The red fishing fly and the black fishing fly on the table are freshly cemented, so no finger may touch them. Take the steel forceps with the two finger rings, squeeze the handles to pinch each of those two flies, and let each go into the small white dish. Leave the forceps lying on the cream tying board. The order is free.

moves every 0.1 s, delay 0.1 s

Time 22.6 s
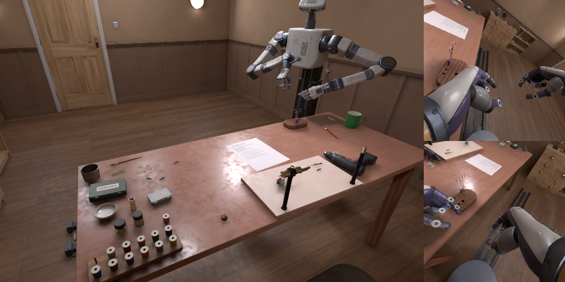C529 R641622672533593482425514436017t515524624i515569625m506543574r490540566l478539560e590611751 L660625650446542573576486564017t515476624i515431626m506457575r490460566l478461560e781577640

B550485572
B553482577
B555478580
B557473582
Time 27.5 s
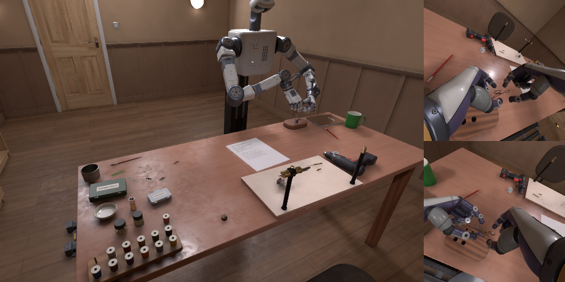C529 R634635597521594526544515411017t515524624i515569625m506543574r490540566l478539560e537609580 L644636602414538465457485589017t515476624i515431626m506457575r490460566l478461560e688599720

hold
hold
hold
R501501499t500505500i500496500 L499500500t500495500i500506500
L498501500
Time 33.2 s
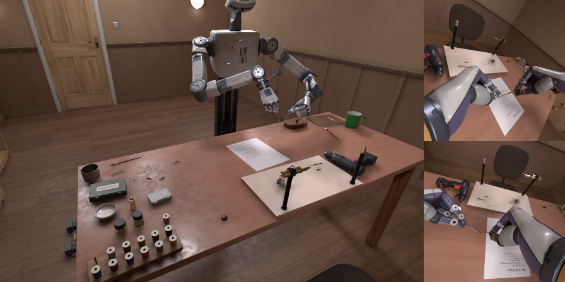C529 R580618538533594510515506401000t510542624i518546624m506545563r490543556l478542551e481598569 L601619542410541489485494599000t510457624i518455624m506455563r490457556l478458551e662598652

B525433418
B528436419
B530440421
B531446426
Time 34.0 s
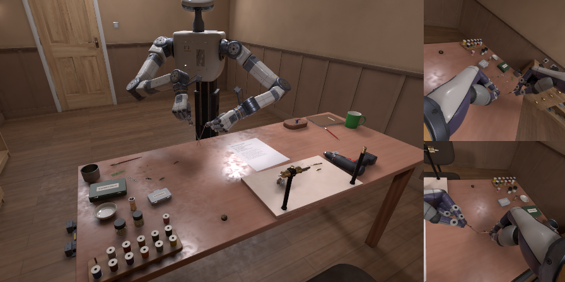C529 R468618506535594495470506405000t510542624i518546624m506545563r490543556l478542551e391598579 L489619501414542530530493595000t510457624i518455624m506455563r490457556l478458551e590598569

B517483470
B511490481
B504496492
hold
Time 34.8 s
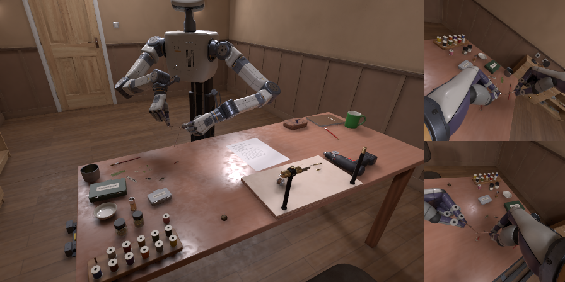C529 R451618505534594492462506408000t510542624i518546624m506545563r490543556l478542551e381598582 L471619497417542536537494593000t510457624i518455624m506455563r490457556l478458551e579597560

hold
hold
R501503502 L501503501
R501508503 L501508502
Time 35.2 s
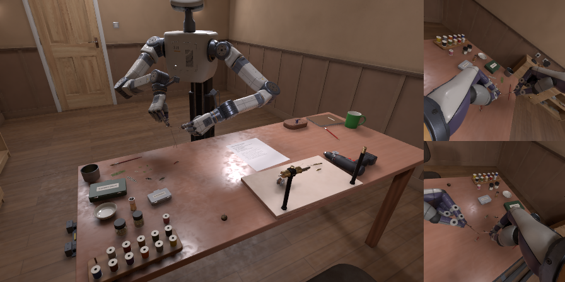C529 R451618505534594492462506408000t510542624i518546624m506545563r490543556l478542551e381598582 L471619497417542536537494593000t510457624i518455624m506455563r490457556l478458551e579598560

R501518505 L502517505
R502524507 L503524507
R502530510 L504530509
R503530511 L503530510
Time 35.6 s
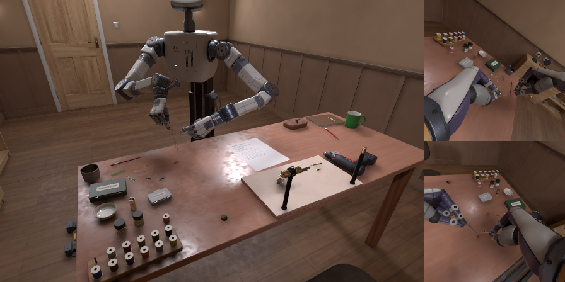C529 R451624506534594492462506408000t510542624i518546624m506545563r490543556l478542551e381601584 L471625499417542537537494593000t510457624i518455624m506455563r490457556l478458551e579600562

R503527510 L503527509
R502520507 L503521508
R501513505 L502513505
R501507503e498501502 L501507503
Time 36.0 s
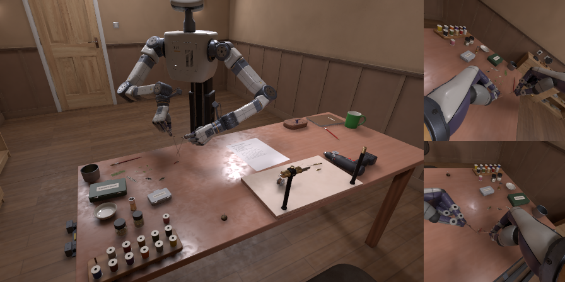C529 R452635510534594492462506408000t510542624i518546624m506545563r490543556l478542551e381606589 L473635502417542536537494593000t510457624i518455624m506455563r490457556l478458551e577605568

Re498498500
hold
hold
hold
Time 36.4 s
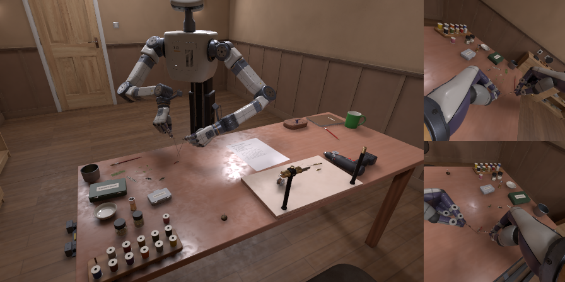C529 R452636511534594492462506408000t510542624i518546624m506545563r490543556l478542551e381606590 L473637503417542536537494593000t510457624i518455624m506455563r490457556l478458551e577606569

hold
R500500499 L500500499
R499501497 L499500497
R498501496 L498501495
R498501495 L498501495
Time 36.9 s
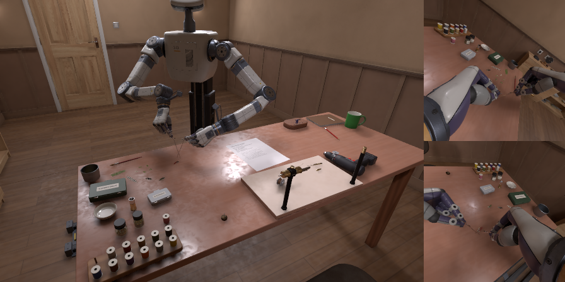C529 R452637510534594492462506408000t510542624i518546624m506545563r490543556l478542551e381606589 L473637502417542536537494593000t510457624i518455624m506455563r490457556l478458551e577606568

R498501495 L498501495
R498501495 L498501495
R498501495 L498501495
R498501495 L498502495
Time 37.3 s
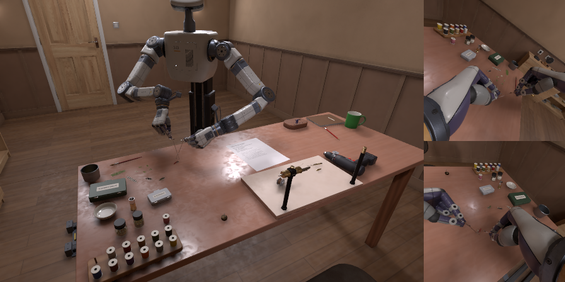C529 R451637508534594492462506408000t510542624i518546624m506545563r490543556l478542551e381606589 L472638500417542536537494593000t510457624i518455624m506455563r490457556l478458551e575607567

R498502495 L498502495
R498502496 L498502496
R499502497 L499502497
R499502499 L499503499
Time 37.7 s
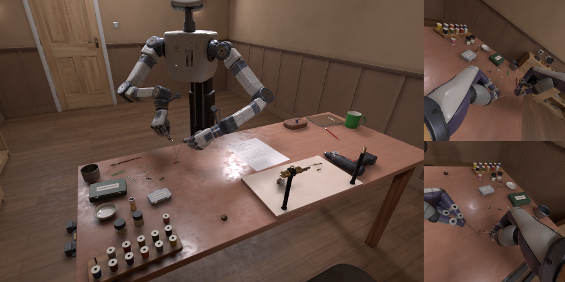C529 R451638506534594492462506408000t510542624i518546624m506545563r490543556l478542551e382606588 L471638498417542537537494593000t510457624i518455624m506455563r490457556l478458551e573608566

R500502500 L500503500
R500503500
L500502500
R500502500 L500502500
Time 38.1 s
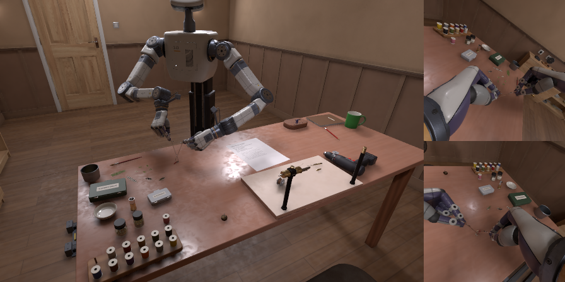C529 R451639506534594492462506408000t510542624i518546624m506545563r490543556l478542551e382606589 L471639498417542536537494593000t510457624i518455624m506455563r490457556l478458551e573608566

R500502500 L500503500
R500502500
R500502500 L500502500
R500502500 L500502500
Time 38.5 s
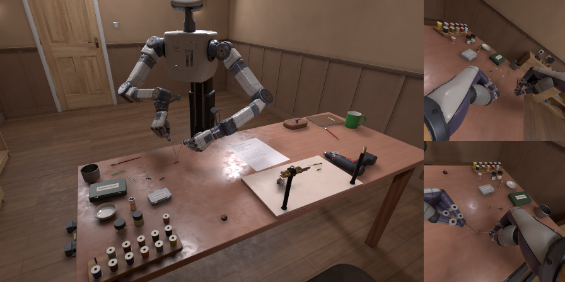C529 R451640506534594492462506408000t510542624i518546624m506545563r490543556l478542551e382606589 L471640498417542536537494593000t510457624i518455624m506455563r490457556l478458551e572609566

R500502501 L500502500
R500502501 L500502500
R500503500 L500503500
R500500500 L500500500500500500500
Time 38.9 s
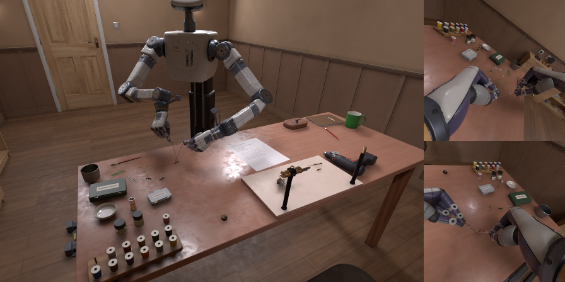C529 R450640506534594492462506408000t510542624i518546624m506545563r490543556l478542551e382606589 L471641498417541536537494593000t510457624i518455623m506455563r490457556l478458551e572609566

hold
hold
hold
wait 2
R501500499 L499500501499501499500
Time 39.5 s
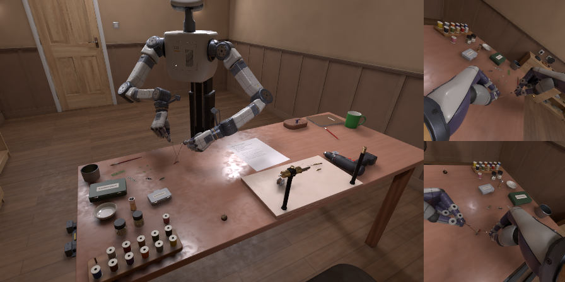C529 R450640506534594492462506408000t510542624i518546624m506545563r490543556l478542551e382606589 L471641498416541536537494593000t510457624i518455623m506455563r490457556l478458551e572609567

R502500498 L498500501
R504499498501499500500 L496499502
R505499498 L495499502
R506499498 L494499503
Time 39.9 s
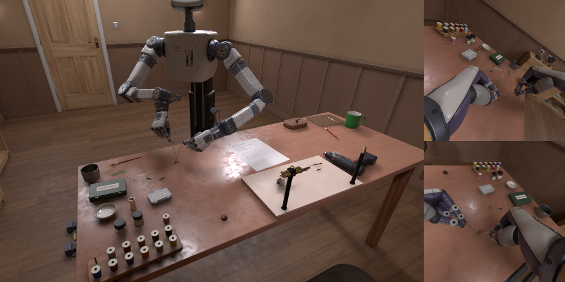C529 R451640506534594492462506408000t510542624i518546624m506545563r490543556l478542551e383606588 L470640499417542536537494593000t510457624i518455624m506455563r490457556l478458551e572609566

R507499497 L494498503
R507499497 L493498503
R507499497 L493498503
R506499498 L493499503
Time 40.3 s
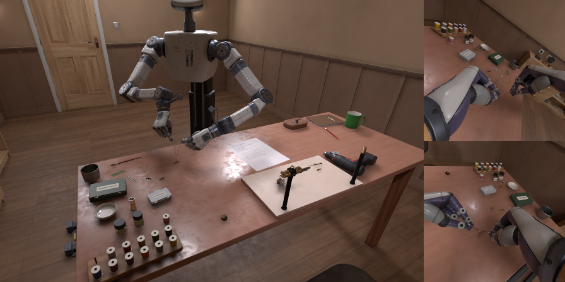C529 R454639505534594493462506408000t510542624i518546624m506545563r490543556l478542551e385606587 L468639500417543536537494593000t510458624i518455624m506455563r490457556l478458551e572608565

R506500498t509532484 L494499502
R505500498 L496500502
R504501498 L496500501
R504501498 L496500502
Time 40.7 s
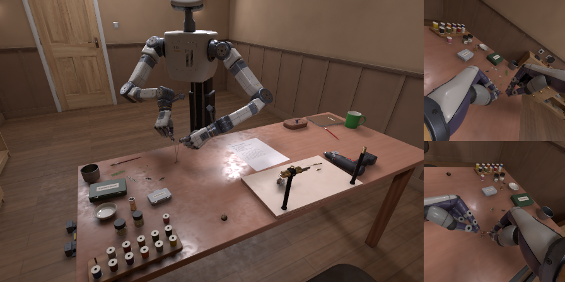C529 R455638504533594493462506408000t510542624i518546624m506545563r490543556l478542551e386606586 L467639501417543536537494593000t510458624i518455624m506455563r490457556l478458551e572608565

R504500499 L496499502
R504496499 L496496502
R504491499 L496491502
R504482499 L497482502
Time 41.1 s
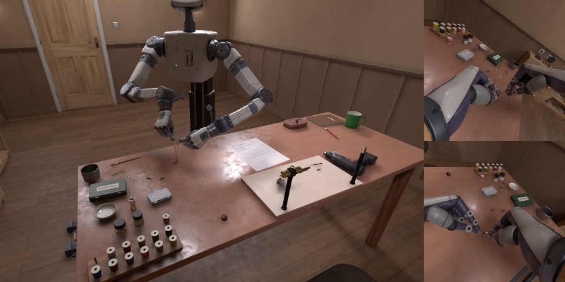C529 R455638504533594493462506408000t509543624i518546624m506545563r490543556l478542551e387606586 L466638500417543536537494593000t510458624i518455624m506455563r490457556l478458551e572608565

R504476500 L497476503
R504477500i506473484 L497478503
R503484500 L496484502
R503491499 L496491502
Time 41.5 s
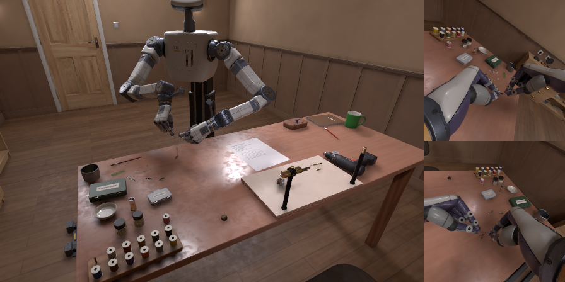C529 R455630504533594493462506408000t509543624i518546624m506545563r490543556l478542551e386603584 L466631501417543536537494593000t510458624i518455624m506455563r490457556l478458551e575604563

hold
L497499502
hold
R504499500
R502498499 L495498501
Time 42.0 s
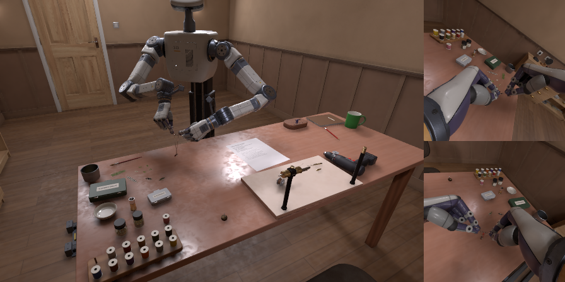C529 R455628504533594493462507408000t509543624i518545624m506545563r490543556l478542551e386603583 L466629500417543536537494593000t510458624i518455624m506455563r490457556l478458551e576603562

R499495498 L492496500
R493491495e493493498 L486491498
R487487493e489490498 L480487496
R478483490e485488499 L471482493
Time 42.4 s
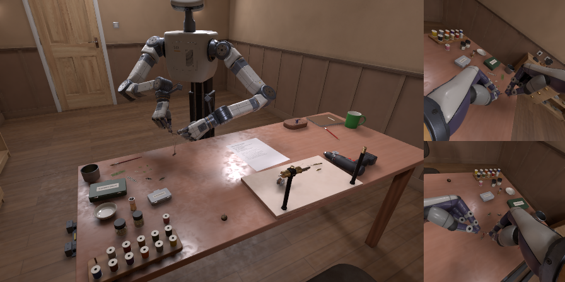C529 R453626503533594493462506408000t509543624i518545624m506545563r490543556l478542551e385602583 L464626499417543536537494593000t510458624i518455624m506455563r490457556l478458551e575603561

R469480487e481488501 L462481490
R462482484500498499500e479487502 L455482487500500500500
R456487482e477487505 L450487486
R453493481499497499500e478488507 L447492485500499500500
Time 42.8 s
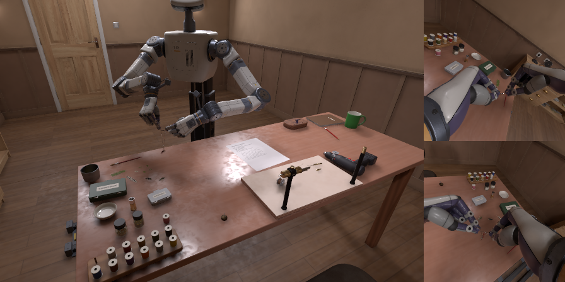C529 R439619498534594493463507407000t509543624i518545624m506545563r490543556l478542551e378597583 L450620494417543535536494593000t510458624i518455624m506455563r490457556l478458551e566604552

R452496481e479490508 L445496484
R450498480499497499500e481490507 L444498483500499501500
R450499479500497500500 L443499483500498501500
R449499479500497500500 L442499483
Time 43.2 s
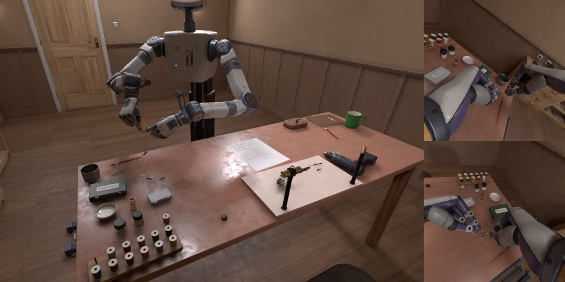C529 R419618490534594494465507407000t509543624i518545624m506545563r490543556l478542551e369592586 L430619487416543534535494594000t510458624i518455624m506455563r490457556l478458551e547608544

R449499479499497500500 L442499483500498500500
R453499481499497499500 L446499484
R460499484 L454499487500499500500
R472499488499498500500 L465499491
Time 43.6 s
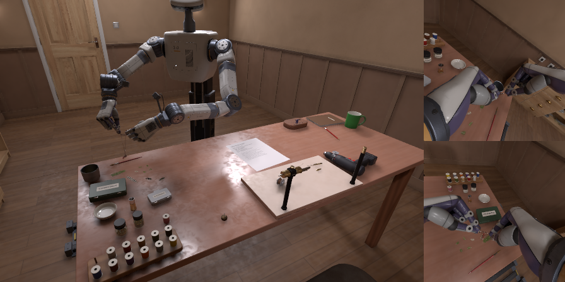C529 R398618483534594495467507406000t509543624i518545624m506545563r490543556l478542551e365588587 L409619480415543532532493594000t510458624i518455624m506455563r490457556l478458551e526608538

R483499491499498500500 L476499495499499500500
R492499495 L486499498
L492499501
hold
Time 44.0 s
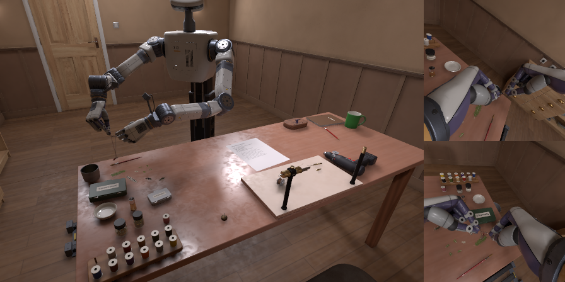C529 R390618480534594495468506405000t509543624i518545624m506545563r490543556l478542551e364586586 L402618477415543530531494595000t510458624i518455624m506455563r490457556l478458551e516606536

hold
hold
B503497504
B509492511
B517485519
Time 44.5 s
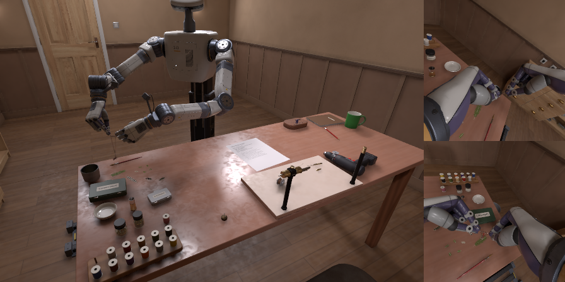C529 R391618479534594495469506405000t509543624i518545624m506545563r490543556l478542551e363586584 L402618476415543529530494595000t510458624i518455624m506455563r490457556l478458551e515606536

L495502500 B523478526
B529472534
B534466540
B538460546
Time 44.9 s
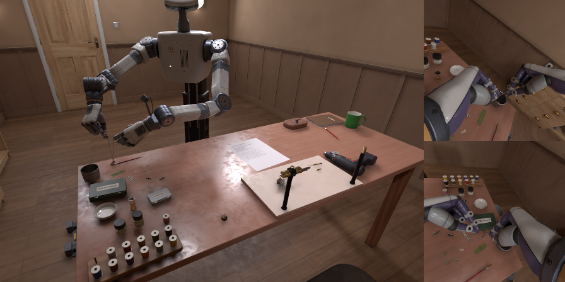C529 R391618469534594497475506403000t509543624i518545624m506545563r490543556l478542551e357586573 L402618467413543523523494597000t510458624i518455624m506455563r490457556l478458551e512606534

B540455551
B541450555
B542445558
L496500501500501501500 B541442559
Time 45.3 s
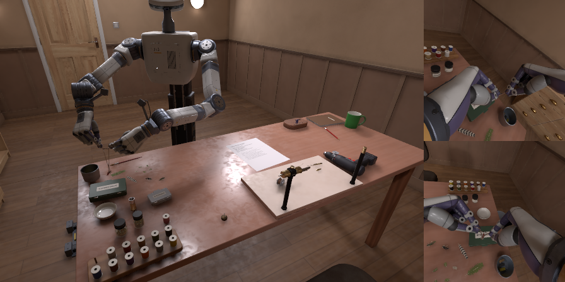C529 R393618449534594502490506401000t509543624i518545624m506545563r490543556l478542551e344586547 L405618449410543511509494599000t510458624i518455624m506455563r490457556l478458551e503606531

B539439560
B537437560
B533438558
B528440555
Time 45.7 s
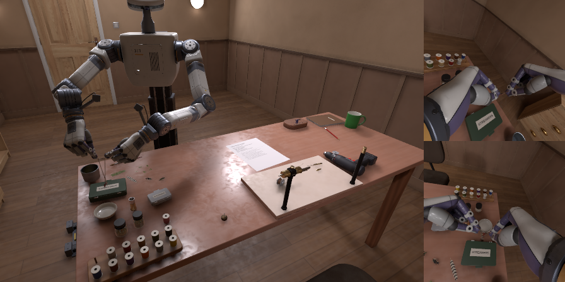C529 R397618430534594508507506400000t509543624i518545624m506545563r490543556l478542551e331586518 L408618432410543495492494599000t510458624i518455624m506455563r490457556l478458551e491606530

B523443551
B519448547
B516454542
B512461535
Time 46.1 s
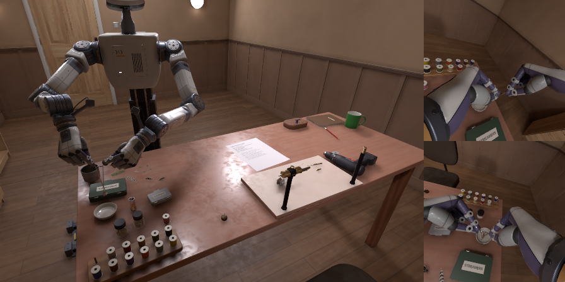C529 R400618418532594513522506403000t509543624i518545624m506545563r490543556l478542551e322586495 L411618421412543481477494597000t510458624i518455624m506455563r490457556l478458551e478606531

B508469528
B505477520
B503486513
hold
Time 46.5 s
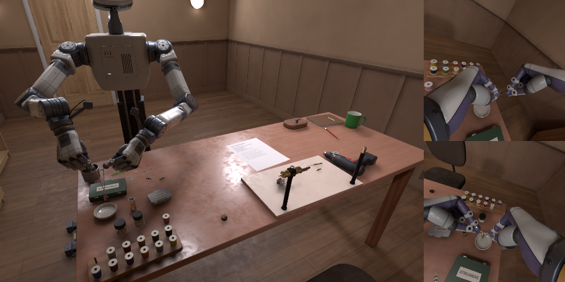C529 R402618413531594516530506405000t509543624i518545624m506545563r490543556l478542551e318586484 L413619417414543474468494595000t510458624i518455624m506455563r490457556l478458551e470606533

hold
hold
hold
hold
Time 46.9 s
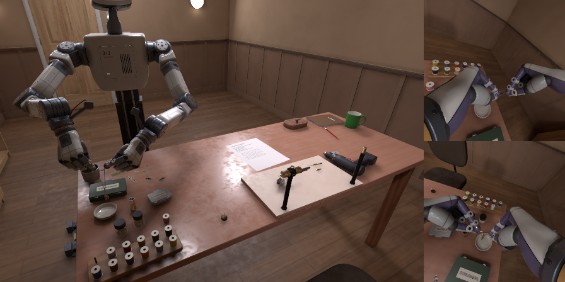C529 R403618413531594516531506405000t509543624i518545624m506545563r490543556l478542551e318586483 L414619417414543473468494594000t510458624i518455624m506455563r490457556l478458551e470606533

hold
hold
hold
R504500502 L496500500
